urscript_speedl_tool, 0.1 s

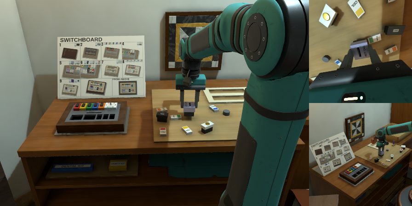R 133 469 901, 0 100 0, -100 0 4, 44. Camera 1318, 0 46 89, 100 1 0

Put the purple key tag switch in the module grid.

speedl(in_tool([0.016, 0.212, -0.086, 0.01, -0.01, -0.54]), a=5)
rq_move(176)
